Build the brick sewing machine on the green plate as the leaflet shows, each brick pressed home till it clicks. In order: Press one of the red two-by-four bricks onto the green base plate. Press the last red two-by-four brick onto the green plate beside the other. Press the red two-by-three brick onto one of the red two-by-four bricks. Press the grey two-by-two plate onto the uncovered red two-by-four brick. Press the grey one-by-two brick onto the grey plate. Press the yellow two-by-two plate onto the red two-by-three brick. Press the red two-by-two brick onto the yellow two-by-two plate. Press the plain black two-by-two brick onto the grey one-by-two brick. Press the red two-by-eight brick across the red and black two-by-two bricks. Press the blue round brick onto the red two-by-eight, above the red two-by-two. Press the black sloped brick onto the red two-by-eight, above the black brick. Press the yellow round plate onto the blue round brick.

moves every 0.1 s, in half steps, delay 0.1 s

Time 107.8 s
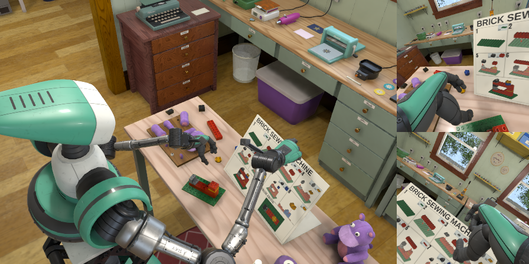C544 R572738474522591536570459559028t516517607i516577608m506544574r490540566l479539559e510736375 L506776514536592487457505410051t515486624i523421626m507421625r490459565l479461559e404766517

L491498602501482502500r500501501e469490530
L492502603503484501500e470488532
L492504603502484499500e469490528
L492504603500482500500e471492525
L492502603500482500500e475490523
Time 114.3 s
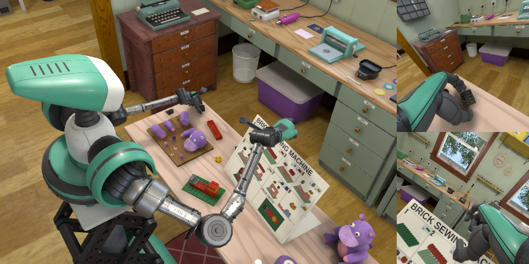C544 R574737500523590536570459558028t516517607i516577608m506544574r490540566l479539559e510736397 L498806625539592507506505400051t515486624i523421626m507421625r490460566l479461560e409757556

Lt500495500i500506500m500505500
Lt500496500i500506500m500505500
Lt500496500i500506500m500505500
Lt500496500i500506500m500505500
Lt500496500i500507500m500505500
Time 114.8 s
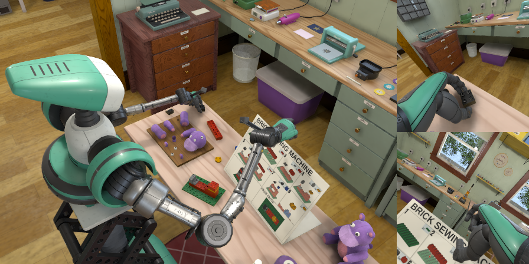C544 R574737500523590536570459558028t516517607i516577608m506544574r490540566l479539559e510736397 L498806625539592507506505400035t515479624i523430626m507429625r490460566l479461560e409757556

Lt500496500i500507500m500505500
Lt500500499i500502499m500505500
Lt501492498i499506498m500503499
Lt502474493i498513496m499509496r500499498l500499498
Lt504459484i497520493m499516492r500500497l501500497
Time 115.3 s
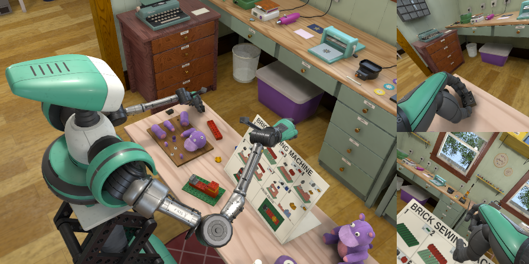C544 R574737500523590536570459558028t516517607i516577608m506544574r490540566l479539559e510736397 L498806625539592507506505400029t515479624i524435625m507435626r490460566l479461560e409757556

Lt505456481i497523491m499519491r500500497l501499497
Lt506456480i497524490m499520490r500500497l501499497
Lr500500497
Lr500500497l500500498
Lr500500497l500500498
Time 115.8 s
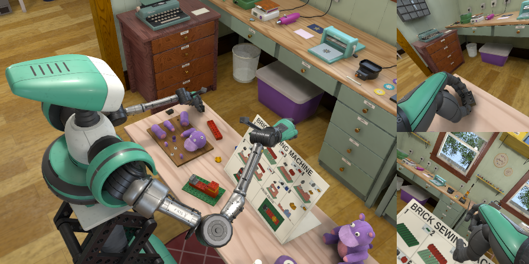C544 R574737500523590536570459558028t516517607i516577608m506544574r490540566l479539559e510736397 L498806625539592507506505400025t514475624i525436626m507435625r490460561l479460555e409757556

L504494500
L504478498r500499497l500499498
L502460490500502500500
L502446473500504500500e451504517
L500436454500506500500t507457480r500499499l500499499
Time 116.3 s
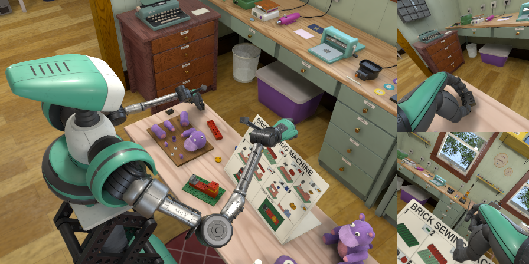C544 R574738500523590536570459558028t516517607i516577608m506544574r490540566l479539559e510736397 L498801625539592507505505400025t514475624i525436626m507435625r490459557l479459552e407757556

L498436434500510500500
L496438419498512501500
L498438414499512503500r499499499
L498440412499512503500
L498448408498512501500
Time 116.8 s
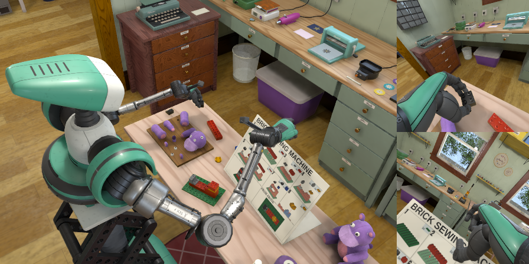C544 R574737500523590536570459558028t516517607i516577608m506544574r490540566l479539559e510736397 L496783607539592504497506400025t514475624i525436626m507435625r490458556l478458551e399759557

L498464403498514501500e454510500
L498484397498516501500e452512494
L498498392498516501500e453516487
L497502390498516501500e456518484
L497506390498516501500e458518483
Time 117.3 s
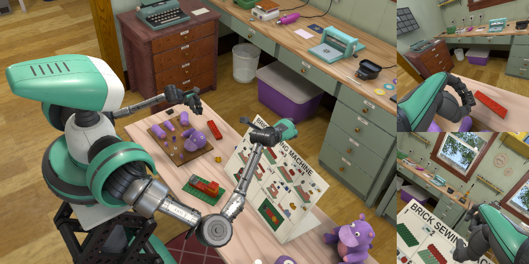C544 R574737500523590536570459558028t516517607i516577608m506544574r490540566l479539559e510735397 L494774580540592499484506401025t514475624i525436626m507435625r490458556l478458551e395762554

L496506393498514501500e463516483
L496506393498514501500
L497504390498516501500t508457480r500499500
L496506393499516503500
L496508393500516500500
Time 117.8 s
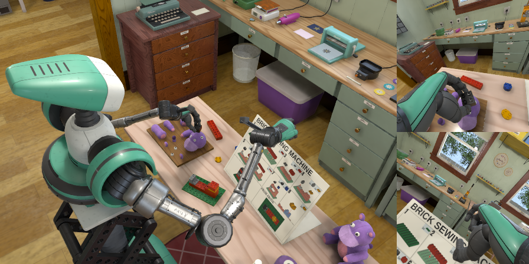C544 R574738500523590536570459558028t516517607i516577608m506544574r490540566l479539559e510736397 L492774551539592493470505405025t515475624i525436626m507435625r490457556l478458551e394767547

L496514393500514500500e473512481
L497522395498514501500e473510483
L498530397498516501500
L496536398498516501500
L497538406498514501500
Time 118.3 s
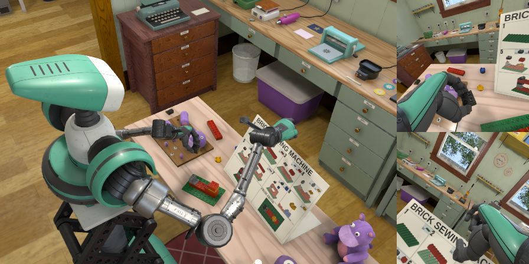C544 R574737500523590536570459558028t516517607i516577608m506544574r490540566l479539559e510736397 L490777522537592488457505410025t516476624i525436626m507435625r490457556l478458551e396771538

L498538418498510501500
L500536439500508500500
L501536461500506500500e466502508
L502530480
hold
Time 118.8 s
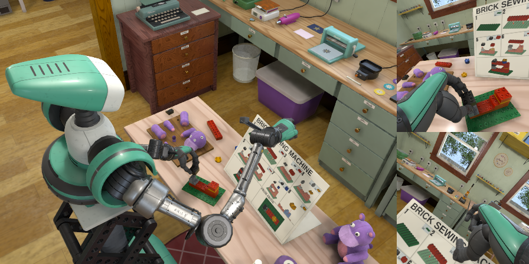C544 R574737500523590536570459558028t516517607i516577608m506544574r490540566l479539559e510736397 L489785504536592484449505414025t516476624i525436626m507435625r490457556l478458551e395774531

hold
hold
L504512500499504503500
L505522502498508505500
L503524503
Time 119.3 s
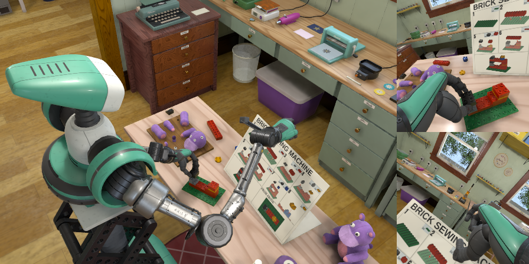C544 R574737500523590536570459558028t516517607i516577608m506544574r490540566l479539559e510736397 L488789502535592483447504415025t516476624i525436626m507435625r490457556l478458551e394774531

L503522503
L504520500
L504516498
hold
hold
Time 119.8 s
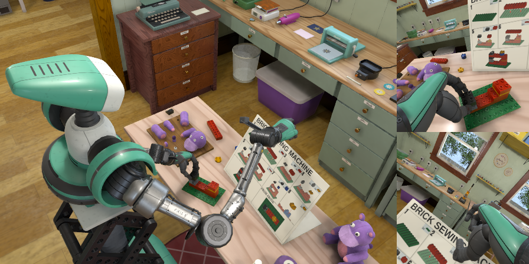C544 R574737500523590536570459558028t516517607i516577608m506544574r490540566l479539559e510736397 L488793502534592482446503416025t516476624i525436626m507435625r490457556l478458551e393774532

L504510500
L504514500
L504516498
L504516498
L504518498
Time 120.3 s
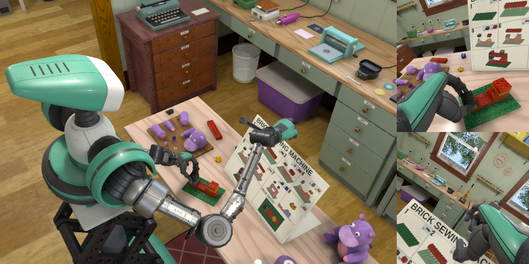C544 R573737500523590536570459558028t516517607i516577608m506544574r490540566l479539559e510736397 L488794502534592482446503416025t517476624i525436626m507436624r490457556l478458551e392774532

L504520498
L504520498499500503500
Lt504457479m498519491
hold
hold
L506502498500500500500
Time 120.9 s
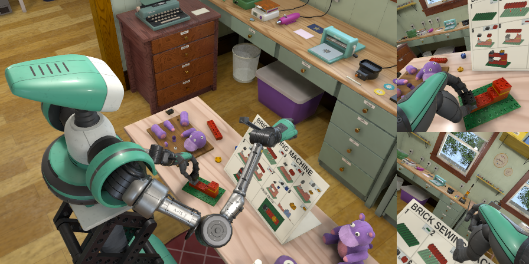C544 R573737500523590536570459558028t516517607i516577608m506544574r490540566l479539559e510736397 L488794502534592481446503416025t517476624i525436626m507436624r490457556l478458551e392774532

hold
L506504500
hold
hold
Lt503468489i497517494m499514494
